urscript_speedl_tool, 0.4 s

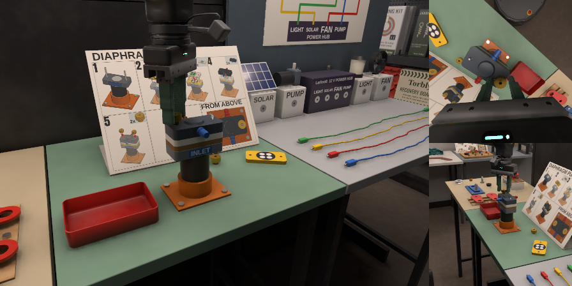R -71 161 503, 0 100 0, -31 0 -95, 36. Camera 340, 0 40 92, 100 -1 0

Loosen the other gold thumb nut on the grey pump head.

speedl(in_tool([-0.001, -0.001, 0.000, 0.01, -0.01, 0.00]), a=5)
rq_move(255)
